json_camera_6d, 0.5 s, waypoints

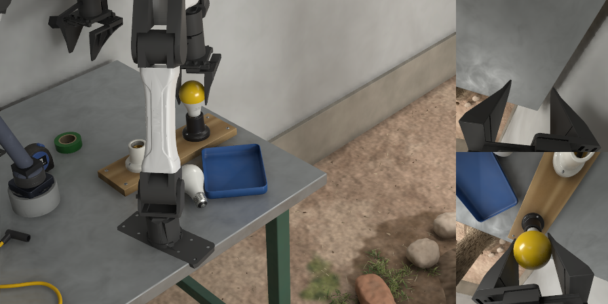R -79 -116 1677, 7 83 56, -99 -3 17, 58. L -364 -248 1889, 1 84 54, -81 -31 50, 75. Camera 1771, -6 -82 -57
{"right": {"position": [-0.079, -0.116, 1.677], "rotation": [-0.159, 0.559, -0.814, -0.985, -0.034, 0.169], "gripper": 0.058}, "left": {"position": [-0.364, -0.248, 1.889], "rotation": [-0.587, 0.441, -0.679, -0.810, -0.310, 0.498], "gripper": 0.075}}

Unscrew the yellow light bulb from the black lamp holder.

{"right": {"position": [-0.073, -0.118, 1.679], "rotation": [0.808, 0.268, -0.524, -0.583, 0.487, -0.650], "gripper": 0.055}, "left": {"position": [-0.364, -0.248, 1.889], "rotation": [-0.587, 0.441, -0.679, -0.810, -0.310, 0.498], "gripper": 0.075}}
